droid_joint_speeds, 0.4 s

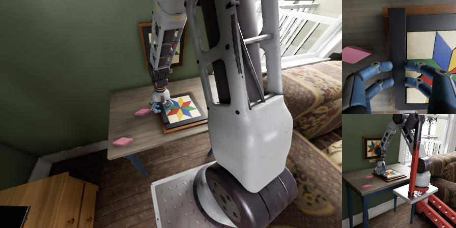R joints -10 31 121 0 28 100, 763 83 36, 1 0 -100, -1 -100 0, 22, tips 19 -19 129, 18 18 130, -18 18 131, -18 -19 130. Torso joints 354. Camera 305 167 541, 62 -19 -76, -29 -96 0

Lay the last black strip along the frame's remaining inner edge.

[0.03, -0.01, 0.03, 0.00, -0.02, -0.03, 0.95, 0.000, 0.000, 0.000, 0.000, 0.001, -0.004, 0.000, 0.000, 0.000, 0.000, 0.001, 0.000, 0.000]
